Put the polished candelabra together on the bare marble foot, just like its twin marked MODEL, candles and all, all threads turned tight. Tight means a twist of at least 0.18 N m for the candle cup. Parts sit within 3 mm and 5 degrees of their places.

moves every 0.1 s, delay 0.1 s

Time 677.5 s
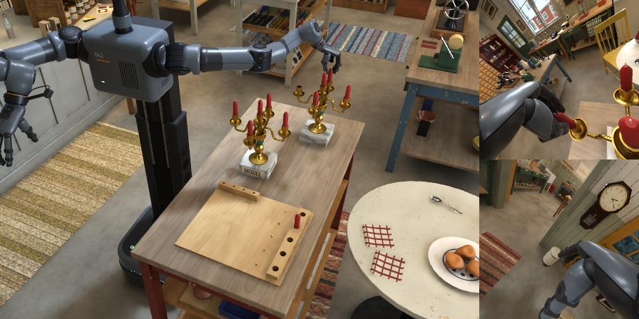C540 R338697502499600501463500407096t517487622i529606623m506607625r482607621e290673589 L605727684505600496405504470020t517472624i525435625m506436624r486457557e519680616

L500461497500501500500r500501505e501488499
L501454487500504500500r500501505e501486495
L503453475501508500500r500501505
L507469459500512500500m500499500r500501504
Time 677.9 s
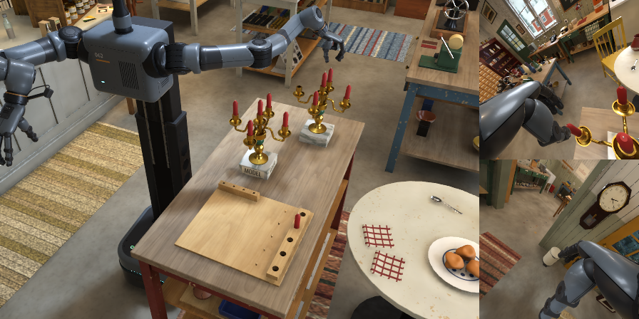C540 R338697502499600501463500407096t517487622i529606623m506607625r482607621e290673589 L605710681505600496403504475037t517480624i526426625m506427624r487459563e519674615

L509484447500515500500
L510499441500518501500
L510508440501520501500
L509513442501521501500
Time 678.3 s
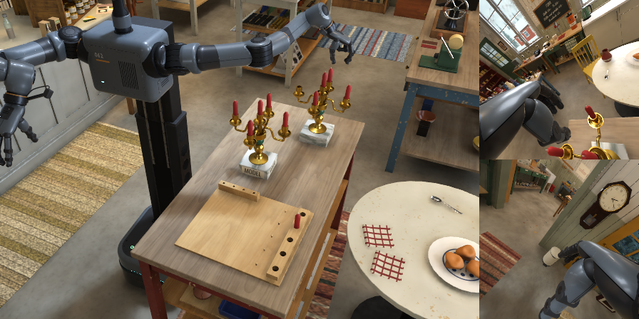C540 R338697502499600501463500407096t517487622i529606623m506607625r482607621e290673589 L608704657504600496400504499038t517480624i526426625m506426624r487459566e519667603

L509515443500521501500
L509516443500522501500
L509516443500522500500
L509516442500522500500
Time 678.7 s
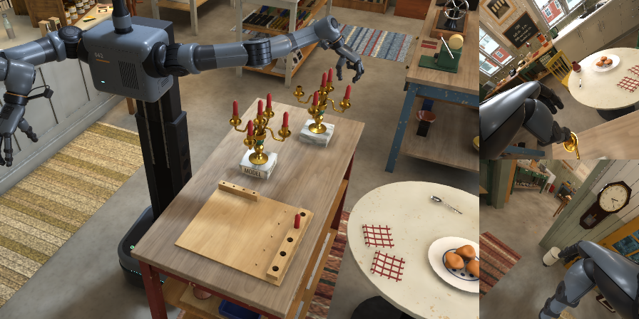C540 R338697502499600501463500407096t517487622i529606623m506607625r482607621e290673589 L612711632502600496405503531038t517480624i526426625m506426624r487459566e517663593

L508517442500522500500
L504517442500522500500
L500517443500521500500
L495516443500521500500
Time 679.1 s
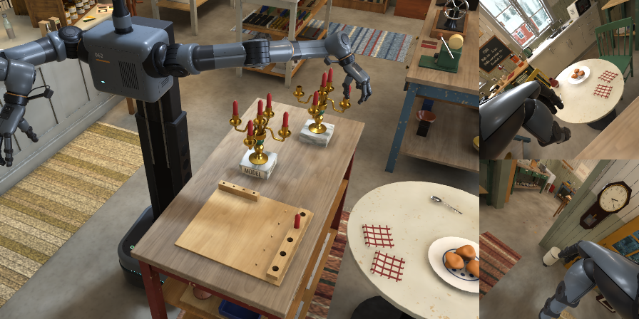C540 R338697502499600501463500407096t517487622i529606623m506607625r482607621e290673589 L613718606501600497420503560038t517480624i526426625m506426624r487459566e516662589

L490517443500522500500
L485517444500522500500
L480517446500521500500
L475517448500521500500
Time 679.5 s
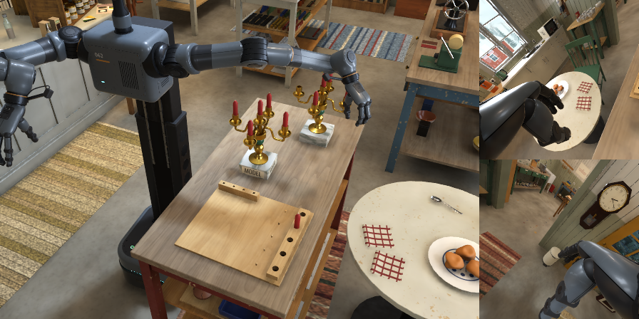C540 R338697502499600501463500407096t517487622i529606623m506607625r482607621e290673589 L608726581501600497444503583038t517480624i526426625m506426624r487459566e514659585

L471516450501522500500
L467516452501522500500
L465516454500522500500
L464516455500522501500
